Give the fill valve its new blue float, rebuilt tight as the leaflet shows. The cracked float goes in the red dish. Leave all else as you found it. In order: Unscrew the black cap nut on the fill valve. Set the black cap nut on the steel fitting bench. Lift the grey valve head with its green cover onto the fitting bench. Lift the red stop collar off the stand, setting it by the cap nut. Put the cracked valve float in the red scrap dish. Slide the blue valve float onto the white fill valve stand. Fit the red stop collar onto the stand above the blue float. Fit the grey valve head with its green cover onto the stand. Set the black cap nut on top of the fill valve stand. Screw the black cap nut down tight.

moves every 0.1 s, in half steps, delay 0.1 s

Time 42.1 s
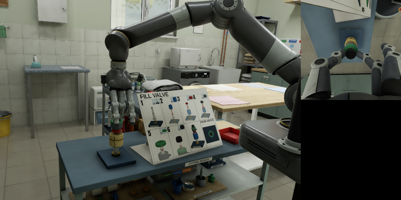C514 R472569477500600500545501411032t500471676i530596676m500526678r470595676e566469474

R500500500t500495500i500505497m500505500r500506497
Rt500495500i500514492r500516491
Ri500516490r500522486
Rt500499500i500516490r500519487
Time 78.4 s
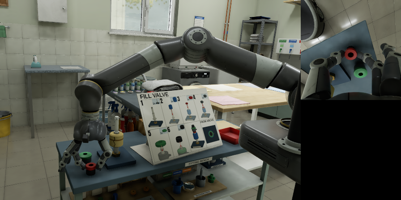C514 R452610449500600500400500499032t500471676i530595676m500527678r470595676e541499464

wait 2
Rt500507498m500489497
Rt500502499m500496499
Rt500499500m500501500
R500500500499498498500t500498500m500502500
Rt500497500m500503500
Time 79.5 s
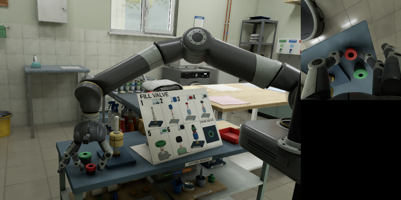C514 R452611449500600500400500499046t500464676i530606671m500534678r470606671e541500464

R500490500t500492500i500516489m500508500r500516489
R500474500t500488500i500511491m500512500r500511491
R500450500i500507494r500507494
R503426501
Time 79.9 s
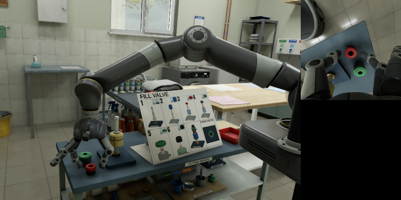C514 R452605449500600500400500499065t500455676i530621661m500543678r470621661e542496464

R504408505i500505496m500503500r500505496
R506398511
R512396517e528452504
R519400526499502498500i500501499r500501499e532454509
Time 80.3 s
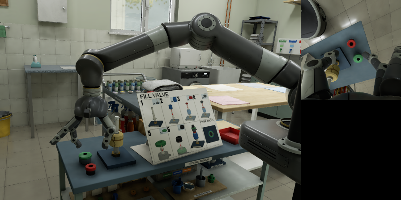C514 R453586450499600500400499499070t500452676i530624658m500546678r470624658e546488463

R527408540e537452511
R535416552501502497500e543452518
R544430566501504497500
R549446577499504498500
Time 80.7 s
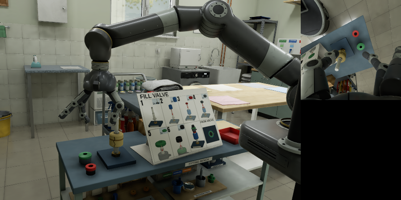C514 R461564462500600501400500501071t500452676i530624657m500546678r470624657e558474468

R549468575
R544484566500502500500
R531504547
R517522528501502497500
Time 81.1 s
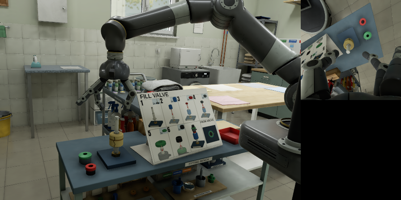C514 R470560476499600500400499502071t500452676i530624657m500546678r470624657e567468474

R506526513
hold
R502502499500500500500
R502498499
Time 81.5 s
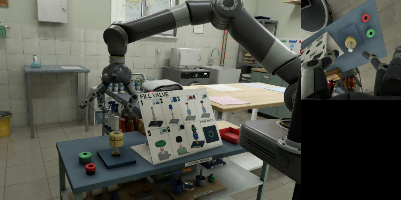C514 R471564477500600500400500503071t500452676i530624657m500546678r470624657e566469475

hold
R500510500
R500528500
R500550500
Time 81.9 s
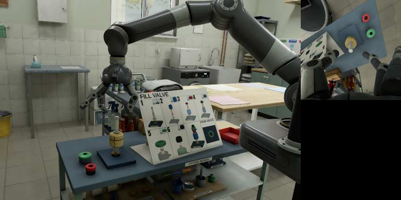C514 R471567478501600500400500503071t500452676i530624657m500546678r470624657e566470475

R500570500
R502578499501500502500
R502576499
R500560500
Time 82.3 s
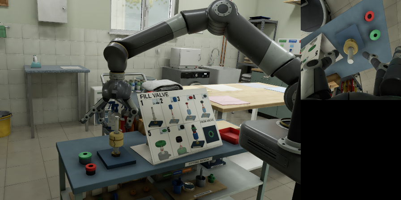C514 R471583477500600500400500503071t500452676i530624657m500546678r470624657e562475478

R500544500t500501500m500499500
R501530502t500505500m500495500
R503520501
R500510500t500505500m500495500
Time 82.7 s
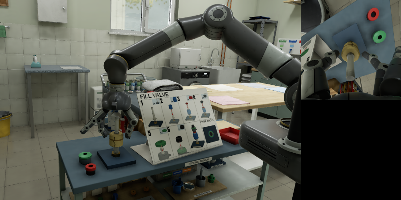C514 R471590477500600500400500503067t500454676i530624657m500544678r470624657e561478478

R500504500t500505500m500495500
Rt500505500m500495500
Rt500505500m500495500
Rt500505500m500495500
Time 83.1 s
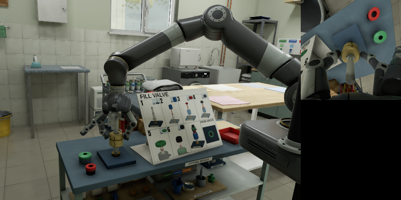C514 R471591477500600500400500503054t500460676i530624657m500537678r470624657e560479479

Rt500505500m500495500
Rt500502500m500496499
Rt500505499i500496503m500490498r500496503
Rt500509498i500493506m500484496r500493506
Ri500493506r500493506
Rt500511498i500492506m500484496r500492506
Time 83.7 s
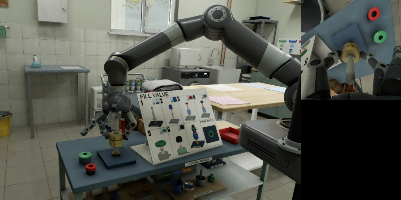C514 R471591477500600500400500503051t500461676i530620661m500535678r470620661e560479479

R500490500i500492506r500492506
R500474500i500492506r500492506e509494503
R502458499i500492505r500492505
R503448501i500492505r500492505
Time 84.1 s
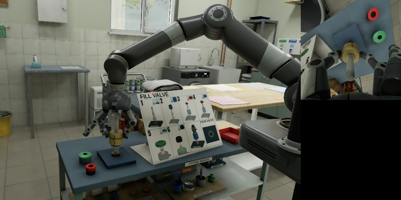C514 R471588477500600501400500503050t500462676i530611668m500535678r470611668e562477479

R500442500i500493504r500493504
R500442500i500493504r500493504
R500442500
R500444500i500495503r500495502
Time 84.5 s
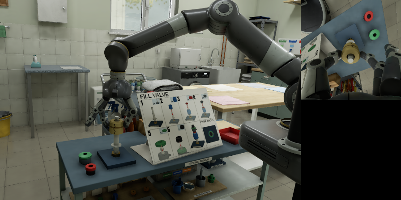C514 R471575478500600500400500503050t500462676i530602673m500535678r470602673e565472476

R499442498
R501442497i500497501r500497501
R502436499i500499500r500496502
R505424503
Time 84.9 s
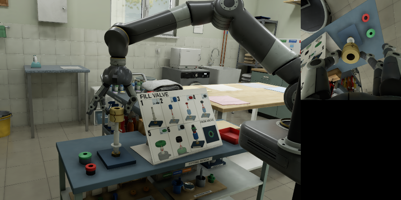C514 R471562477499600501400499503050t500462676i530597676m500535678r470598675e568467474

R515414508499506498500i500498501
R532410515499512498500
R555420527500518500500
R572434536500524500500e568452497
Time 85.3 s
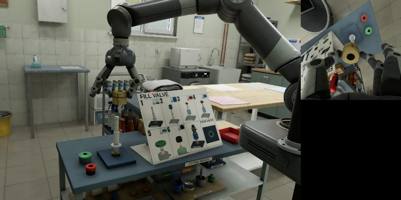C514 R476543480499600500400499509050t500462676i530596676m500536678r470595677e576459470

R584452541499528498500
R590470545499530498500
R594484546497530499500
R597492547499532498500
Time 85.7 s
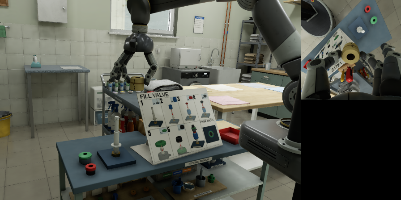C514 R492534488499600501404499527050t500462676i530596676m500535678r470594677e589451469

R597496547499532498500
R594498546499532498500
R595498548499532498500
R595496548499532498500
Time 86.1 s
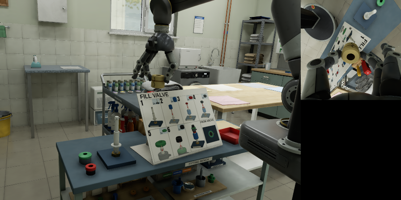C514 R516533499499600500415499553050t500462676i530596676m500535678r470594677e607442459

R597496547499532498500
R594498546499532498500
R594498546499532498500
R595496548499532498500
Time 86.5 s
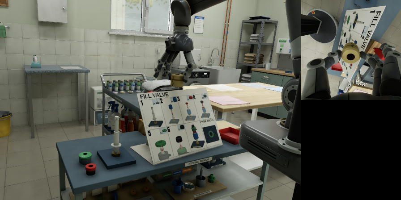C514 R537533510499600500431500572050t500462676i530596676m500535678r470594677e615438451

R595496548500532500500
R594498546500532500500
R594498546499532498500
R594498546499532498500
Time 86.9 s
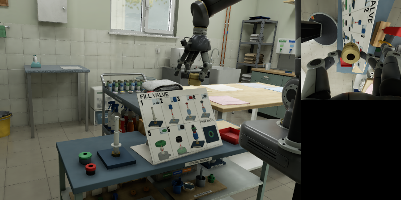C514 R559532520499600500451500587050t500462676i530596676m500535678r470594677e619437445

R595496548501532497500
R596498545501532497500
R596498545499530498500
R595498548500530500500
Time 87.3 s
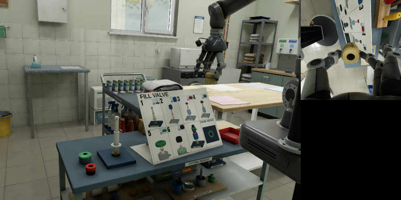C514 R577531529499600500471500596050t500462676i530596676m500535678r470594677e621437444

R592508547500532500500
R589524543499532498500
R582544541501528497500
R572564536501524497500
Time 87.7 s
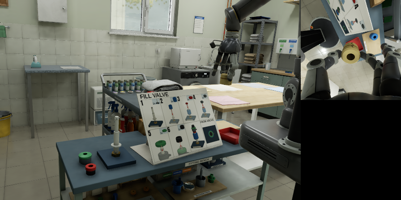C514 R598534539499600499495500600050t500462676i530596676m500535678r470594677e624437448

R559580528500520500500
R547588523502516499500
R535596518502512499500
R525600513502508499500e515518554
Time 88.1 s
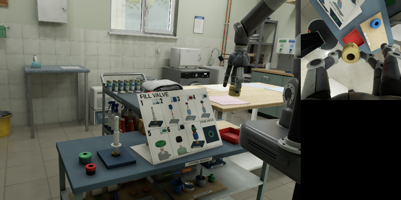C514 R612550546500600499511501599050t500462676i530595676m500535678r470594677e626439458

R518604509502506499500
R513604507502504499500
R508602504502502499500
R503598503
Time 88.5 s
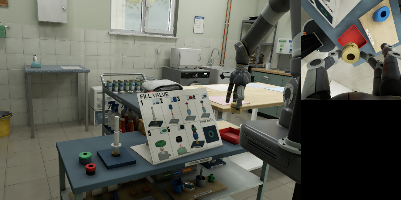C514 R617576549500600499517501599050t500462676i530595676m500535678r470594677e629446475

R500582500
R497560499
R497534499
R497514499
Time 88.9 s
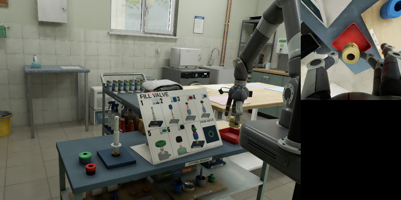C514 R617592549500600499517501599050t500462676i530595676m500535678r470594677e629451483

hold
hold
R501500502
R501512504
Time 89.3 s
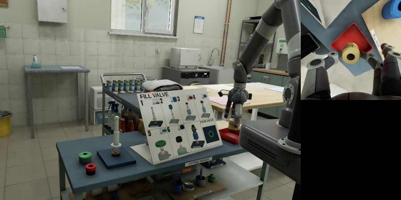C514 R617593549500600500517500599050t500462676i530595676m500535678r470594677e629451484

R502528506500502500500
R502542506
R501546504
R499538503
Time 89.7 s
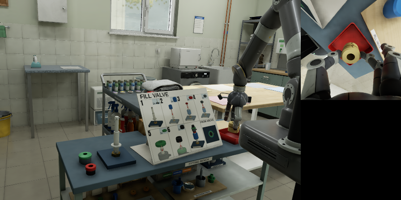C514 R618600550500600500518500598050t500462676i530595676m500535678r470594677e629455490

R498528501
R499520498
R502514499
hold
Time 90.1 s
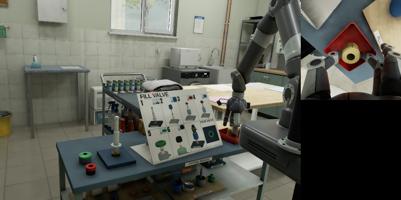C514 R617606550500600500518500598050t500462676i530595676m500535678r470594677e628457493

hold
hold
Rt500505499m500492499
R500500500500498500500t500501500m500499500
Rt500498500m500501500
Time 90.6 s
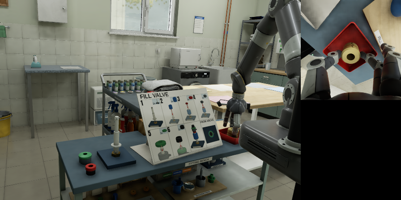C514 R618607550500600500518500598051t500462676i530595676m500536678r470594677e628457493

Rt500497500m500502500
Rt500496500m500503500
Rt500494500i500508496m500506500r500509496
Ri500517490r500517491
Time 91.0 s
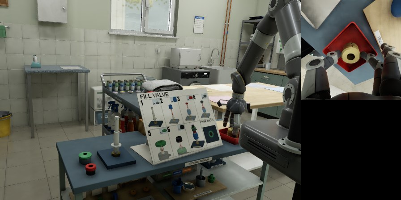C514 R618607550500600500517500599057t500458676i530596676m500539678r470595677e628457493

Ri500521487r500521487
R500498500t500497500i500519487m500503500r500519487
R499486498t500496500i500514490m500504500r500513490
R499472498t500497500i500508493r500509493
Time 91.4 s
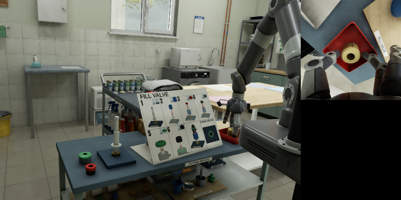C514 R618606550500600500517500599066t500454676i530618663m500544678r470618663e628457493

R500452500i500504496r500505496
R497440505i500503497r500503497
R485442517500502500500r500501499
R473452534500506500500i500505496r500502498
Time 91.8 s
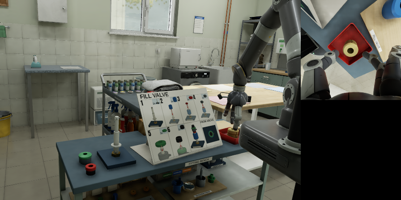C514 R617595551500600500517500599071t500452676i530620661m500546678r470623659e628453487

R457468556500510500500i500505496r500504496
R446480569500512500500
R442488575500514500500i500501499
R440490575500514500500i500501499
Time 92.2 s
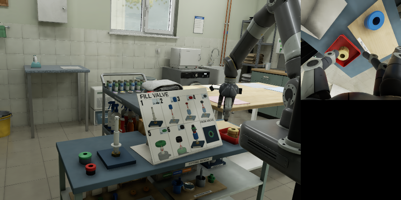C514 R607588564500600500525500597071t500452676i530624658m500547678r470622659e624454489

R440490575500514500500r500503498
R441494573500512500500e475542546
R449506564502510499500
R460518552503510501500
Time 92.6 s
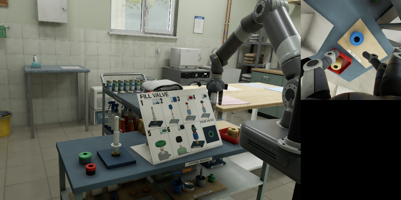C514 R593587582501600500536500593071t500452676i530623658m500547678r470624657e616466502

R473528534
R488530516
R497518503502500499500
R500506500
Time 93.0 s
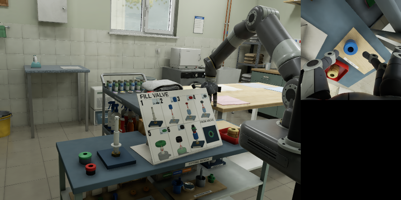C514 R589593586500600500538500592071t500452676i530623658m500547678r470624657e614471506

R500500500
hold
R502502499
R504520499
R506538498
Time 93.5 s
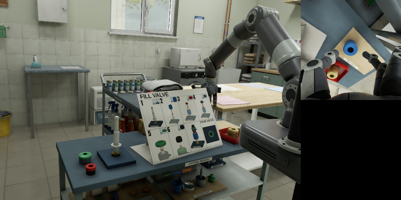C514 R589595586500600500538500592071t500452676i530623658m500547678r470625657e614472507

R504546499
R502544499501502502500t500504500m500496500
R500532500t500505500m500495500
R502522499500500500500t500505500m500495500
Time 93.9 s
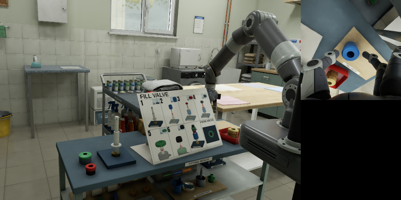C514 R590603586500600500539500592069t500453676i530623658m500545678r470625657e613475509

Rt500505500m500495500
Rt500505500m500495500
Rt500505500m500495500
R500500500t500505500m500494500
